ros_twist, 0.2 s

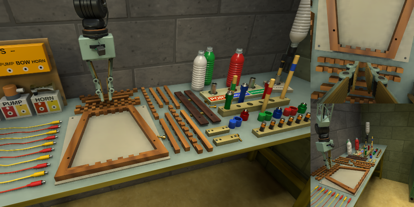R 885 -337 73, -1 0 -100, 0 100 0, 19. Base. Camera 152 -356 429, 84 -23 -50, -27 -96 -2

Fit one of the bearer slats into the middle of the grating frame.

twist: {linear: {x: 0.002, y: -0.001, z: -0.014}, angular: {x: 0.00, y: 0.00, z: 0.00}}
gripper: {position: 0.019}
cmd_vel: {linear: {x: 0.000, y: 0.000}, angular: {z: 0.00}}
